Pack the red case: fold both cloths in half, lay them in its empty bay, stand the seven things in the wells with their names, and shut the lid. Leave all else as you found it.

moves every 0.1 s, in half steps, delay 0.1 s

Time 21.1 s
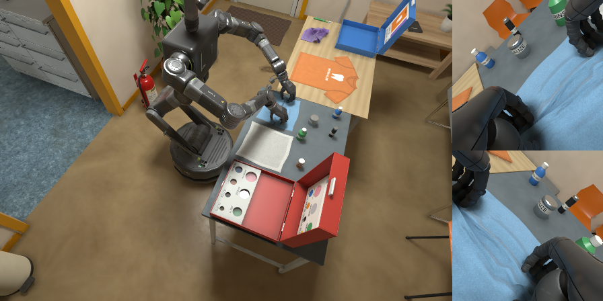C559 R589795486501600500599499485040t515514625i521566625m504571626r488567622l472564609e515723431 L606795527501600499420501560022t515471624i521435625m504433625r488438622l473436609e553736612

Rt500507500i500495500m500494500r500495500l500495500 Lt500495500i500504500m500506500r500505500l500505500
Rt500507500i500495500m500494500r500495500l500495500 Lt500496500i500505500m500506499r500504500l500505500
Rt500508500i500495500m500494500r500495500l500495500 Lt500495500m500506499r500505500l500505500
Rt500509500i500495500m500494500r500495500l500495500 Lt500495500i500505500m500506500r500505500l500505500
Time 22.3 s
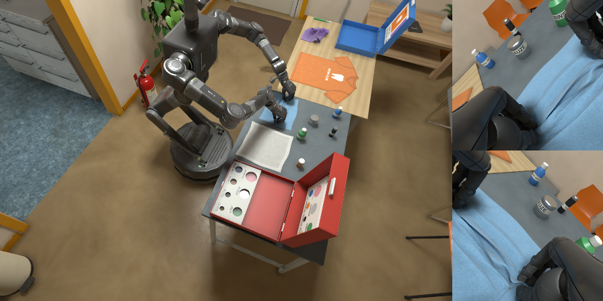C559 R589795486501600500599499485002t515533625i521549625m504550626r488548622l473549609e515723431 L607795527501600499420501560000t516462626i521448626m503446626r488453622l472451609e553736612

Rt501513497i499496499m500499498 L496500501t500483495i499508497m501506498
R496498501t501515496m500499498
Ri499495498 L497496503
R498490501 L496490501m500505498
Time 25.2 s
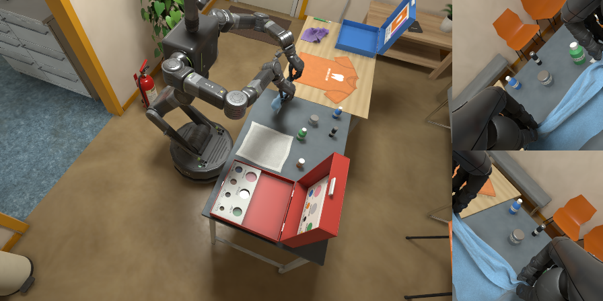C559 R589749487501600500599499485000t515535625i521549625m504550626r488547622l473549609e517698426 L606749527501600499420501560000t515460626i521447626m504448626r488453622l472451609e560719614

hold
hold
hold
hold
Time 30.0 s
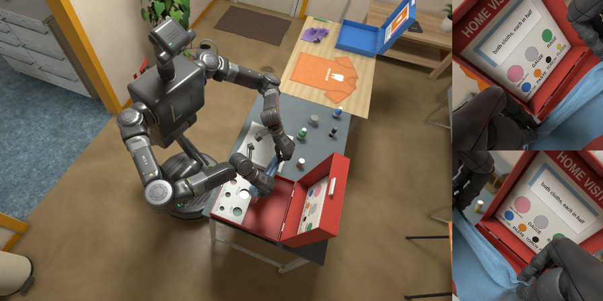C559 R548749348505600499597495477000t515535625i521549625m504550626r488547622l473549609e449698322 L570749386504600497425505566000t515460626i521447626m504448626r488453622l472451609e562725479

R514498403498486491500 L497498417495484494500e489496411
R539498414498490491500 L520500430497488493500
R562502437498494491500 L548502448494494492500
R576506457498496491500 L563506464495498494500
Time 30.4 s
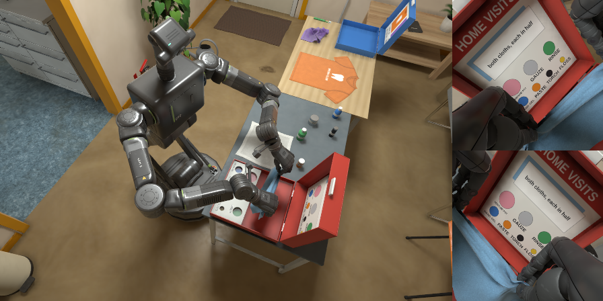C559 R554749331510600499598490485000t515535625i521549625m504550626r488547622l473549609e448700322 L573749371508600495420510560000t515460626i521447626m504448626r488453622l472451609e560724465

R577512471 L569514474495500494500
R571520476498500494500 L565520478495500494500
R559538480498502494500 L555538481
R543556483498502494500 L541556487496500495500
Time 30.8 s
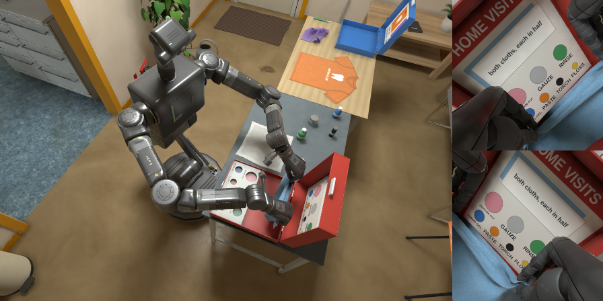C559 R568753325513599498598486485000t515535625i521549625m504551626r488547622l473549609e459704328 L586753366511599492420514559000t515460626i521447626m504448626r488453622l472451609e559725463

R522574492499500493500 L521574494495500494500e489530506
R502582499498500491500 L501582502494500492500e489538514
R474578509497500487500 L474576513491500489500
R453564518496500483500 L452564521489500486500
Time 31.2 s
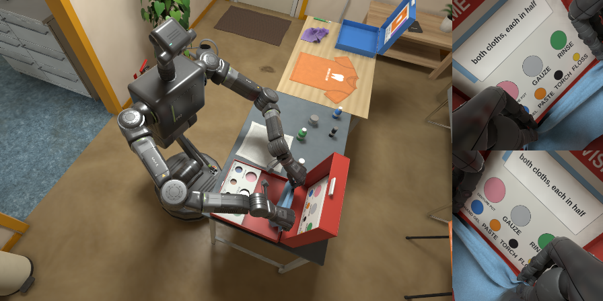C559 R570768324519598497597481485000t515535625i521549625m504551626r488547622l473549609e460712330 L587768366515598489421519558000t515460626i521447626m504448626r488453622l472451609e557732465

R438552525498500478500 L441550525488500482500
R437546528498500478500 L438546525488500482500
R441542525498500478500 L442540524489500483500
R445536524496500480500 L445538524487500484500
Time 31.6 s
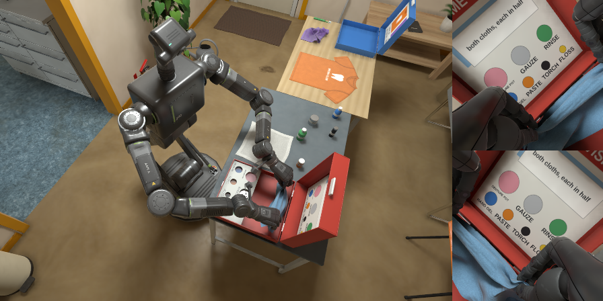C559 R560778329532595496594468486000t515535625i521549625m504551626r488547622l473549609e445723325 L577777370527594481424533556000t515460626i521447626m504448626r488453622l472451609e553742473

R446532523496500480500 L448534524487500484500e477534529
R450526520496500480500e429576517 L451528522487500484500
R454522519498500481500e433578526 L454522519490500485500
R458522518497500484500e435590540 L457522520491500486500
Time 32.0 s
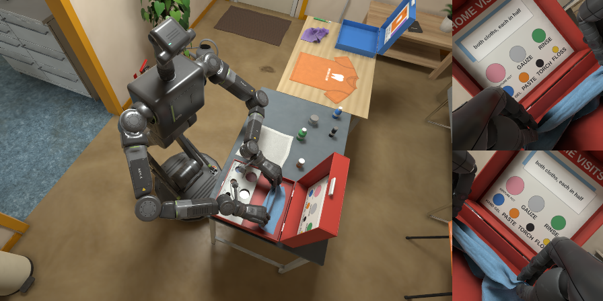C559 R550783333544590494588455486000t515535625i521549625m504551626r488547622l473549609e431737328 L568783374536589473428545553000t515460626i521447626m504448626r488453622l472451609e549748478

R463518515497500487500e442590552 L463518517491500489500
R466516512497500487500e447582559 L467514517492500491500
R470512511498500488500e456566554 L472512513492500491500
R473512511498500488500e464550545 L473512511494500492500
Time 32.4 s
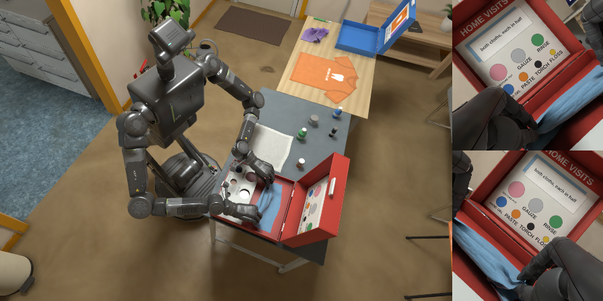C559 R544786336552585492584448487000t515535625i521549625m504551626r488547622l473549609e421752338 L561786377542585469432552551000t515460626i521447626m504448626r488453622l472451609e545752481

Re479530528
L493502503
hold
R498500501
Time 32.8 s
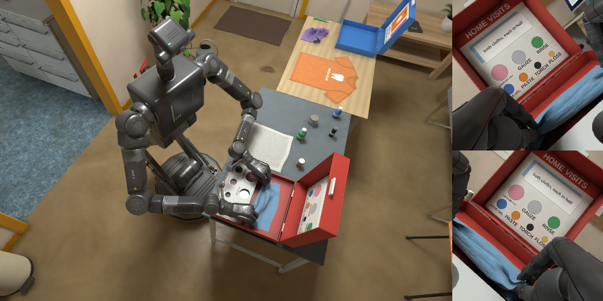C559 R542787336554584492583445487000t515535625i521549625m504551626r488547622l473549609e418756341 L559787377544584467433555550000t515460626i521447626m504448626r488453622l472451609e544754482

hold
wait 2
R500496503 L500498503
hold
hold
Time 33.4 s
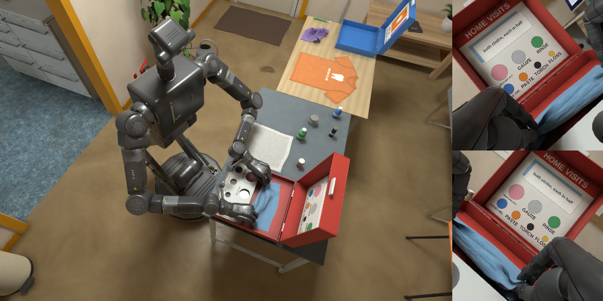C559 R542787336554584492583445487000t515535625i521549625m504551626r488547622l473549609e418756341 L559787378544584467433554550000t515460626i521447626m504448626r488453622l472451609e544754482

R500498503
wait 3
R497498503t501509497i499498499m500500499r499504501l498503501 Lt501490497i499505498m500500499r499496501l499497501
Rt500494501i500515503m499516502r499515502l497516503 L497498503t500508500i500488501m500485501r498484502l496484503
R496498501t500476500i500532502m500530501r499532502l497530502 Lt500529500i500474501m500471501r498467502l498466501
Rt500469500i500539500m500531500r499538499l502537498 Lt500536499i500466499m500470500r500463499l500467499
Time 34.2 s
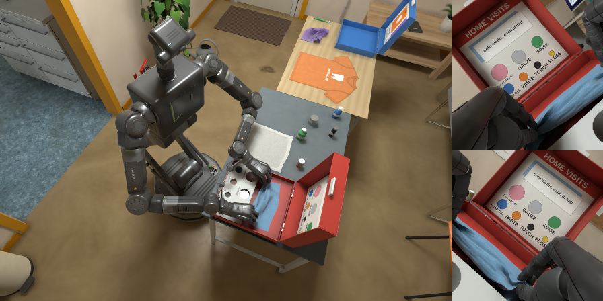C559 R542787337554584492583445487009t515533625i521554627m504559627r487557624l470559612e418756341 L559788378544584467433554550006t515462625i521442627m504440626r486443623l469441612e544754482

Rt500476499i500525498r501526498l502522498 Ll504479497
Rt500485499i500513498m500512499r501512497l502511497 Lt500518498i500487498m500488498r502487498l503489497
Rt500486499i500504499r501504499l501504498 Lt499518498r501496499l502494498
R495500504t500485498i500502499 L492500506t499520499
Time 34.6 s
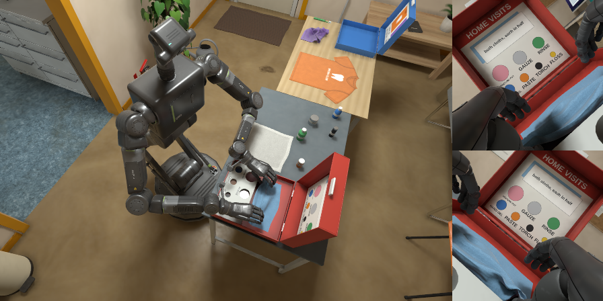C559 R543786336555583492582445487058t515514625i521588626m504587626r487588622l472588609e418756341 L560787377544584467433555550055t516483624i521411625m504413626r487411622l472411609e544753482

R493478503t500483498l501501500 L492480506t499522498
R493450503t501482499l501499501 L492454506t499524498
R493416503t501483499l501499501 L491424505t498522497
R498388504t501490499l500501500 L494408505t499515498e525472493
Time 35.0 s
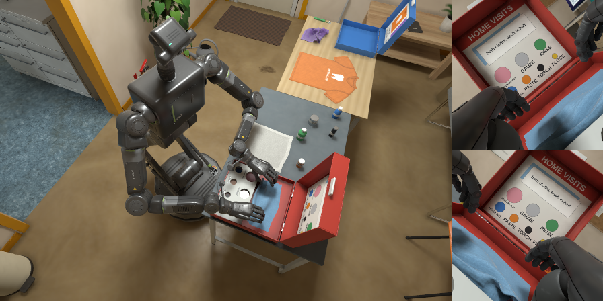C559 R542781337554584492583445487074t515500624i521589625m504589626r487590622l473590609e417753338 L559781378544584468433554550075t515500623i521411625m504411625r487410622l472409608e546752482

R502376506500496500500t500504500 L500408510t500497501e527466496
R506374511500494503500t500509501 L505420519501500502500t501489502
R509376521501490504500 L509434536503500503500t500489502
R511380532499486506500 L510448551504500505500t500493501
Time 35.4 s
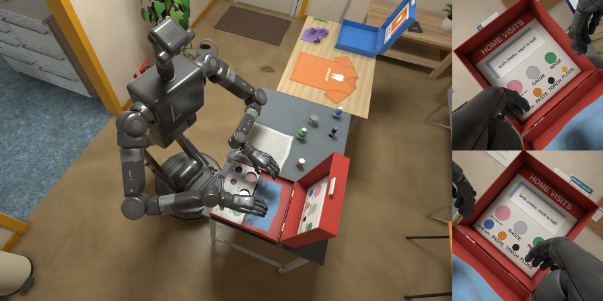C559 R542758338554584493584446489072t515502624i521589625m504589626r487590622l472591608e421743330 L559765380543584468432554550074t515500624i521411625m504411625r487410622l472409608e551746483

R515388547499480508500e550440467 L519464574505500506500
R521398560499478511500 L523482592508500509500
R523418576501476514500 L530502610509498511500e510456610
R523440585500480516500 L531516614509498511500e502446617
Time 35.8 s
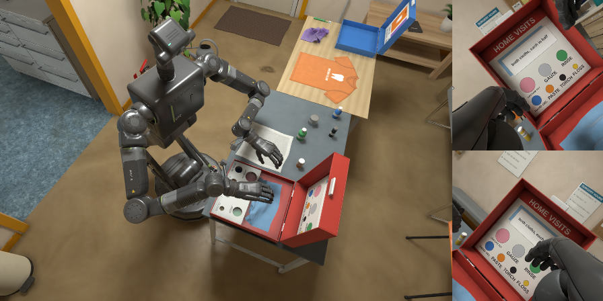C559 R546738347549587499587451500070t515504624i521589625m504589626r487590622l472592608e432732325 L563759395539587471430548552070t515496624i521411625m504411625r487410622l472409608e554740498

R519466593500484516500 L537526615509496514500
R515488601500490518500 L538530611510496515500
R512506609500498518500 L542530605511494517500
R509522616498506520500 L542532600512494518500
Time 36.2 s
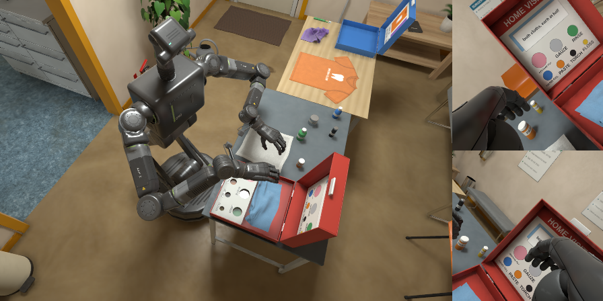C559 R549733365538592504592462509070t515504624i521589625m504589626r487590622l472592608e446728328 L570765416532592478425539553070t515496624i521411625m504411625r487410622l472409608e552728521

R507536616498512520500 L540530591512494518500
R507544613499514521500e586518564 L537528583511496517500
R506552609501518520500e580508564 L532526577511498517500
R509558606501520520500e579482556 L527526574513500516500
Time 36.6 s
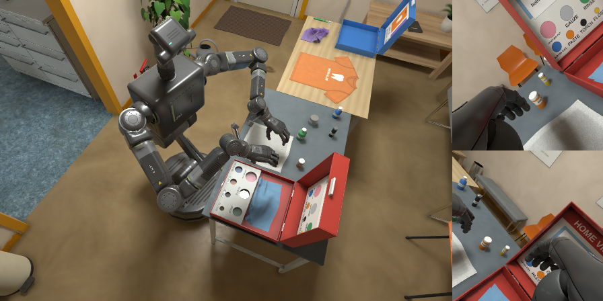C559 R551740387525597501597475502070t515504624i521589625m504589626r487590622l472592608e462730339 L578771434521597486419525553070t515496624i521411625m504411625r487410622l472409608e548716534

R514562602501520520500e581454552 L518522570513502516500
R520566597501520520500e579460562 L508522571511504517500
R525574591501518520500e574474572 L500522570511508517500
R527582581502514519500e564476572 L492524566510512515500
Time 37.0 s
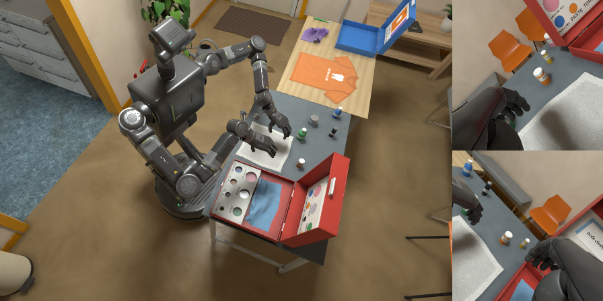C559 R554753407512599499599488488070t515504624i521589625m504589626r487590622l472592608e477724350 L581776448510599493418512556070t515496624i521411625m504411625r487410622l472409608e544706541

R526594561503510513500e548486562 L487526554510512512500
R521600542503508510500 L488526539508510509500
R512600524502506506500 L488526523
R507590515 L492524512503504503500
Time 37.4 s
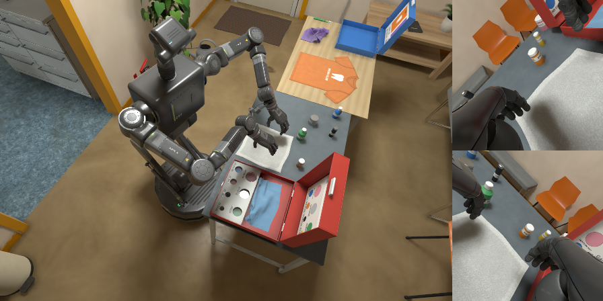C559 R559772418502600499598498481070t515504624i521589625m504589626r487590622l472592608e484724360 L579782458502600498422502562070t515496624i521411625m504411625r487410622l472409608e541702544

R502570506 L495518507
R501554502500500500500 L498514501
R500528500
R497512500 L499502498
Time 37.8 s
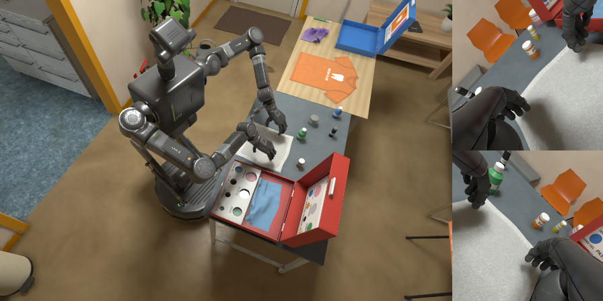C559 R560785419501600499598499480070t515504624i521589625m504589626r487590622l472592608e483729363 L579785460501600499422501563070t515496624i521411625m504411625r487410622l472409608e542702544

hold
hold
hold
hold
hold
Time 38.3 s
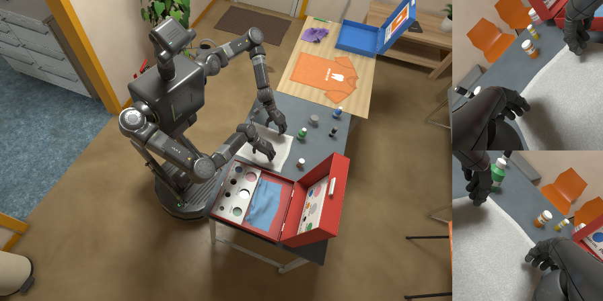C559 R559786419501600499598499480070t515504624i521589625m504589626r487590622l472592608e483730363 L579786460501600499422501563070t515496624i521411625m504411625r487410622l472409608e542702544

R500496497 L497498497
hold
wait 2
R491478486t500504500i500497500m500497499r500498500l500496501 L499480486t500498500i500503500m500503500r500503500l500504501
R484456471t500510500i500491500m500492499r500492500l500490501 L500464469t500492500i500509500m500508500r500508500l500509501
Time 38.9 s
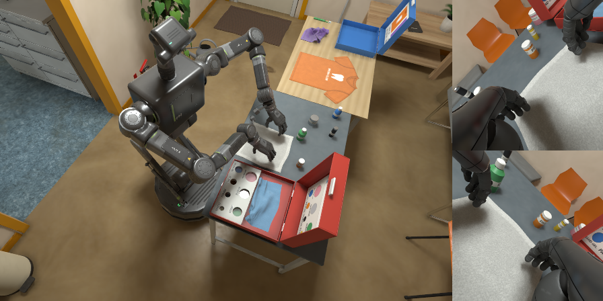C559 R560785419501600500598499480070t515504624i521589625m504589626r487590622l472591608e483729362 L578786459501600499422501563070t515496624i521411625m504411625r487410622l472409609e542703544

R473444442500502500500t500513500i500488500m500488500r500489500l500487500e477480444 L502458439t500488500i500512500m500512500r500512500l500513500
R464448418t500507500i500493500m500492500r500493500l500494500 L503466418t500489500i500511500m500512500r500511500
R460460401t500504500i500498500m500499500r500494500l500497500 L503476402t500496500i500505500m500505500r500505500l500503500
R461468395t499500500i500498500m500498500r500498500l500498500 L503482399t500497500i500503500m500503500r500503500l500501500e543564429
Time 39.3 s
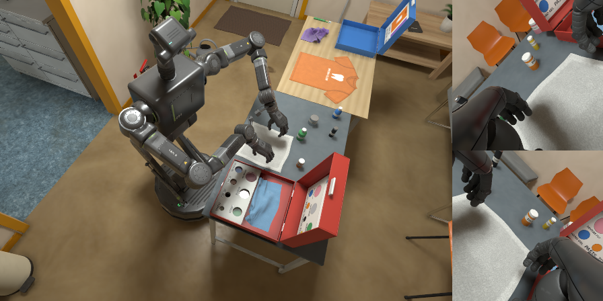C559 R554776408501600499598498479048t515515624i521578625m504578625r487580622l472579609e476725349 L579779448501600499422501563045t515484625i521424625m504424625r487423622l473422609e547711537

R464480393t500503500i500496500m500496500r500496500 L500488399t500497500e542558422
R467484390501496502500t500499500i500499500m501500500 L497488402t500498500i500502500
R475492387501492502500t500505500i500497500m500499500 L490490405500502500500t500493499i500505500m500503500
R482498386500488500500t500502500i500499500m500498500 L484492410t500498500i500501500m500501500
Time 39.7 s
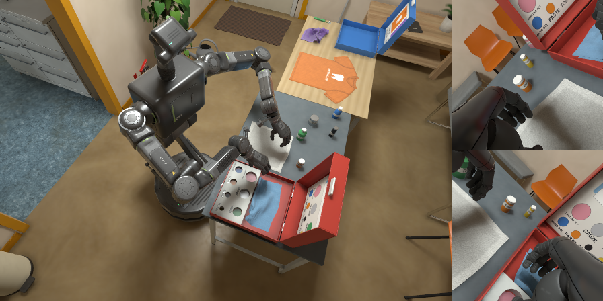C559 R548772387501600500598499481045t515516624i521576625m504577625r487576622l473577609e464721335 L579777428501600499422501563041t515482625i521426625m504425625r488425622l473423609e554722521

R490510387500486500500m500499500 L475496412t499500500i500499500
R496516387500486500500t500506499i500496499m500497499 L465498413t500502500m500499500
R496522390t500501500i500499500m500499500 L455504407
R494524397500496500500i500501500 L450508401500498500500
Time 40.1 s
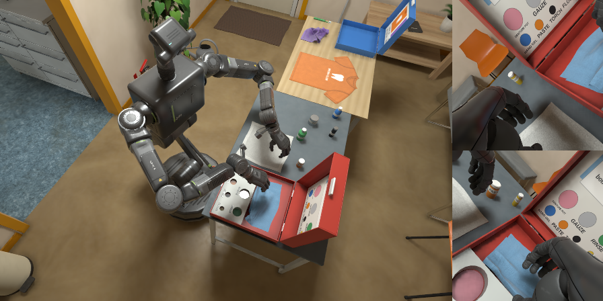C559 R546775365501600500599499490037t515521624i521572625m504574625r487576622l473577609e452718327 L574777412500600499423501564039t515480624i521426625m504426625r488425622l473423609e557730505

R489524404 L448512398500496500500e502538388
R485524412500502500500 L448514398502496499500e496532387
R482520424500506500500t500499500 L453516404502496499500e490526392
R483518434500508500500 L458516413500496500500e484524402
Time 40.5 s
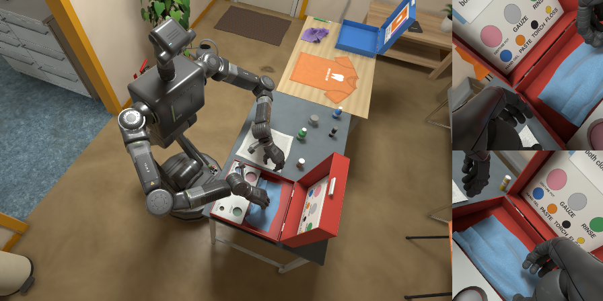C559 R544779347500600500599500490039t515520624i521574625m504574625r487576622l473577609e445718324 L565779392500600500422500562040t515480624i521426625m504426625r488425622l473423609e557737483

R484514449500508500500 L466514430500494500500
R488510460 L474512446
R492504478 L485506469
hold
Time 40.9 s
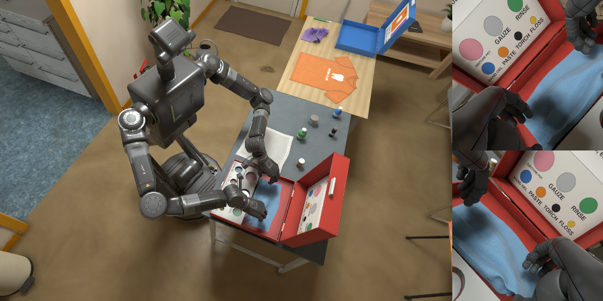C559 R542782338500600501599500486040t515519624i521574625m504574625r487576622l473577609e442718322 L559782379500600501420500560040t515480624i521426625m504426625r488425622l473423609e554740471

hold
L500498503
hold
hold
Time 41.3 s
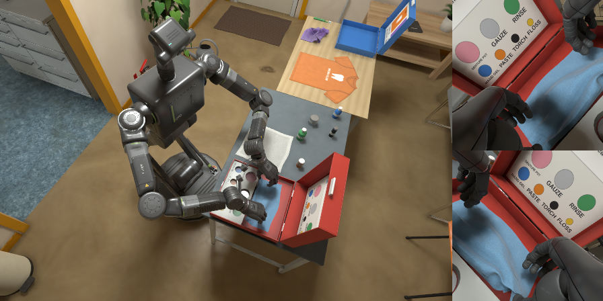C559 R541783337500600501599500486040t515519624i521574625m504574625r487576622l473577609e442718322 L558783378500600501420500560040t515480624i521426625m504426625r488425622l473423609e554740471

hold
R499498506 L500498503
hold
hold
L500498503
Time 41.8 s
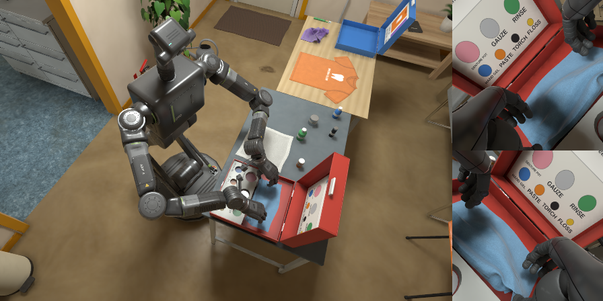C559 R541783338500600500599500486040t515519624i521574625m504574625r487576622l473577609e442718322 L559783378500600501420500560040t515480624i521426625m504426625r488425622l473423609e554740471

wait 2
R497512505t500505500i500495500m500495500r500494500l500495500 L507512499t500499500i500501500r500503500l500503500
R496526508t500510500i500490500m500490500l500490500 L514528499499500498500t500494500i500503500m500501500
R495538509t500504500i500499500m500499500r500494500l500495500 L514544499t500498500i500502500m500502500r500502500l500502500
R497536505i500499500m500499500 L510544500t500498500i500502500m500501500r500501500l500501500
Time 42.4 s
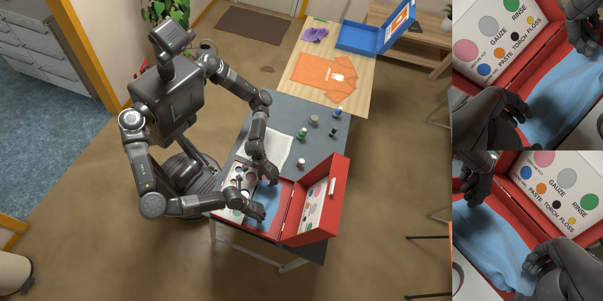C559 R541786338500600501599500486027t515526624i521568625m504567625r487570622l472570609e442720323 L560786378501600500420500560035t515477624i521428625m504426625r488427622l473426609e553742472

R497530505t500503500i500496500m500497500r500495500l500498500 L504536499t500494499i500504499m500503500
R498522501t500502500i500497500m500498500r500495500l500495500 L501524502t500499500i500501500m500500501r500503500l500503500
R498512501t501506499i500496499m500498499r500495500l500495500 L498512501t500502500m500501500r500501500l500501500
Rt501509498i500495499m500497499r500495500l500495500 Ll500499500
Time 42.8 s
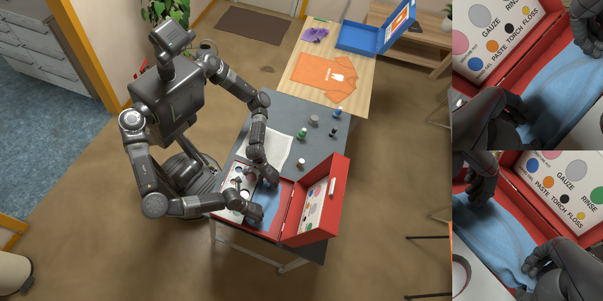C559 R541792339500600501599500486023t515528624i521566625m504567625r487565622l472567609e443723324 L562793378501600500420501560030t515474624i521430625m504428626r488429622l472427609e551744472

Li500499500r500499500
L498500501t500502501l500499500
Rt500503499i500498499m500498500r500498500l500498500 Lt500502501
Ri500498500m500498500
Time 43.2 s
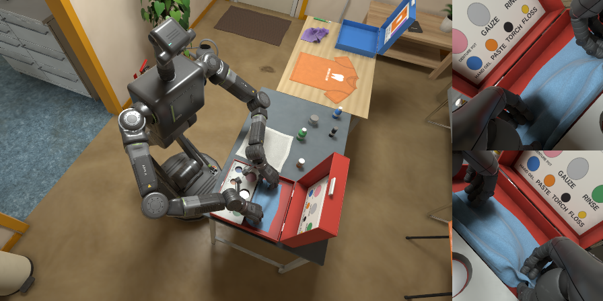C559 R541792339500600501599500486010t516537622i521561624m504563624r487560622l472562609e443723324 L562793378501600500420501560033t515477624i521429625m504429625r488428622l472426609e551744472

Rt500501500 Lt500503500
Rt500499500l500499500
Rt499498501r500499500l500499500
Rt500502500i500499500m500498500l500498500 Lt501503501
L498502501
Rt500504499i500498499r500498500 L500502500
Ri500498499m500498500l501499500 L503502500
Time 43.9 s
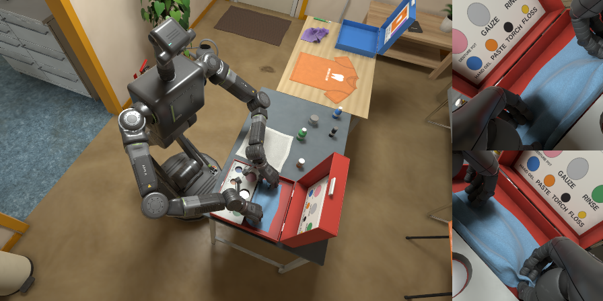C559 R541792339500600501599500486006t516539622i521559624m504560624r487558622l472559609e443723324 L562793378501600500420501560034t515478624i521429625m504429625r488428622l472426609e551744472

Rt500502500 L507502499
L513502497499498498500
Ri500499500r500499500l500499500 L516502495
Rt500502500i500498500m500499500 L519502495t500499500
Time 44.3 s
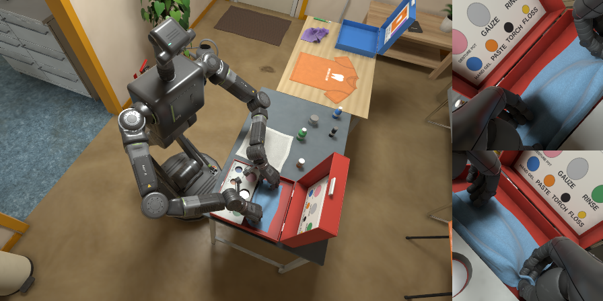C559 R541792339500600501599500486003t516541622i521558624m504559624r487557622l473559609e443723324 L563793377501600500420501560037t515481625i521429625m504429625r488428622l472426609e551743471

Rl500499500 L519504495t500497499
Ri500498500m500499500r500499499l500499500 L517504496e505492496
Rt500502499i500498500m500498500r500498500l500498500 L513502497t500496499
Ri500497500r500498500 L510502500t501498500l500501500
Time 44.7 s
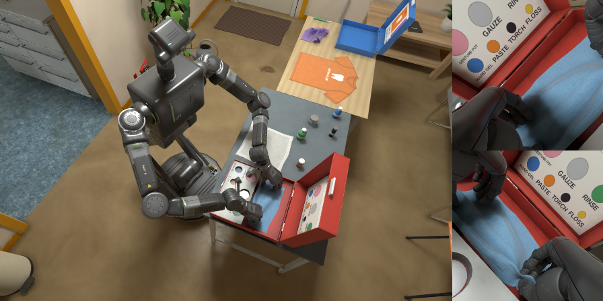C559 R541792339500600501599500486001t516542622i521557624m504558624r487555622l473557609e443723324 L566793375501600500420501559036t515480624i521429625m504429625r488428622l472426609e552742470

L506496501t500495500i500502500m500501500r500505500l500506500
Rt500503499l500499500 L501488502t501491499i500504500m500502500
Rr500499500 L497480503t500490498i500505499m500503499r500505500
L494474505t500503500i500498500m500499500r500497500l500496500
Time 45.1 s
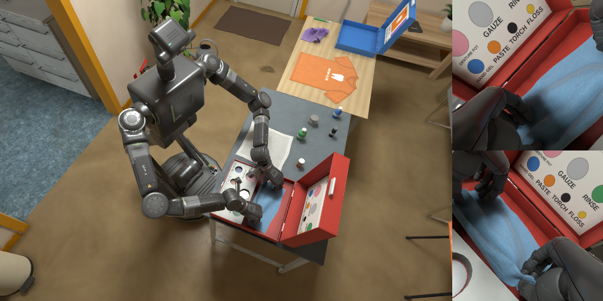C559 R541792339500600501599500486000t516541622i521556625m504557625r487554622l472556609e443723324 L567792375501600500419501559027t516473624i521432625m504430625r488433622l472431609e552742470

Ri499497499m500499500 L484476508r500495500
L478480510l500495500
L472490513
Rt500504499l500499500 L472498513
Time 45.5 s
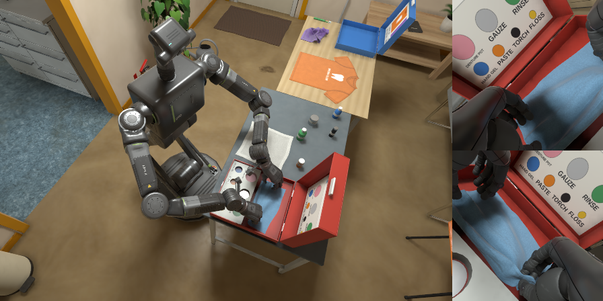C559 R541792339500600501599500486000t516541622i521556625m504556625r487553622l472555609e442723324 L564788377502600499420502559033t515477624i521429625m504429625r488429622l472427609e553741471

Rm500499499 L476504509
Rr500499500 L485506507
L491502505
Rm500499500
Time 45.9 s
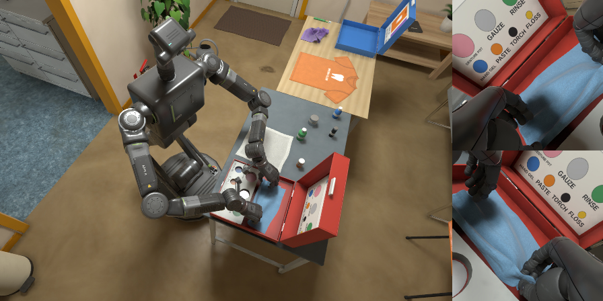C559 R541792339500600501599500486000t516541622i520556625m504556624r487553622l472554609e443723324 L561789378501600499419501559034t515478624i521429625m504429625r488428622l472426609e552743472

L498498501
hold
hold
L498506501t500502500i500498500m500498500r500498500l500498500
L497512503
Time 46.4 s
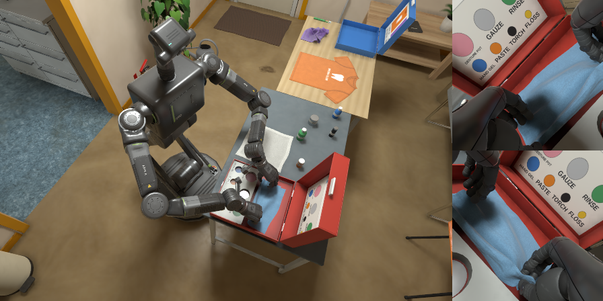C559 R541792339500600501599500486000t516541622i520556625m504556625r487552622l472554609e443723324 L560790378501600500419501559035t515478624i521428625m504428625r488428622l472426609e552743472

L497516503
L497514503
L497514503
L497510503t499504501
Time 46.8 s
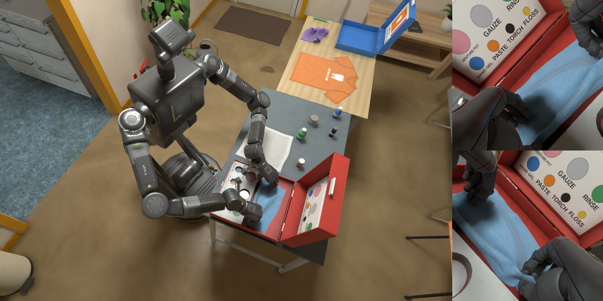C559 R541792339500600501599500486000t516541622i520556625m504556625r487552622l472554609e443723324 L560792378501600500419501559034t515476624i521427625m504427625r487426622l472424609e551744472

hold
Lt500506501
L495504504t500507501
Lt500508501
hold
Lt500497500i500504500m500504500r500505500l500505500
L494502505t500496500
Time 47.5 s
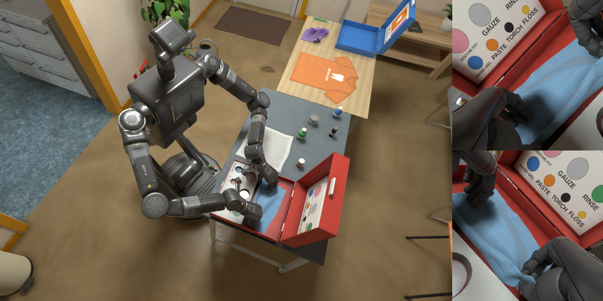C559 R541792339500600501599500486000t516541622i520556625m504556625r487552622l472554609e442723324 L561793378501600500419501559033t515476624i521428625m504428625r487427622l472425609e551744472

Lt500496500i500504500m500504500r500505500l500505500
L495500504t500497500i500505500m500505500r500505500l500505500
Lt500497500r500505500l500505500
L497500503t500497500i500505500m500505500r500505500l500505500
